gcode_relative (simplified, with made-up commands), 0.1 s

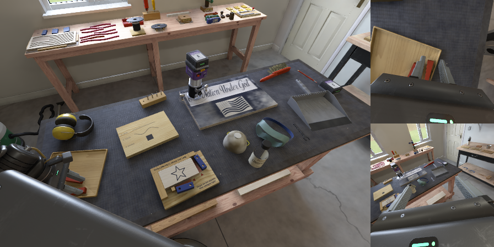R 209 -483 500, 94 19 -29, 22 -97 7, 110. L 208 450 65, 18 -30 -94, -86 -51 0, 34. Base. Head 20 50. Camera 122 26 669, 60 22 -77, 34 -94 0

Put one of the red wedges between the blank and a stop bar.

T2 G91 G1 X0.0 Y0.0 Z-7.9
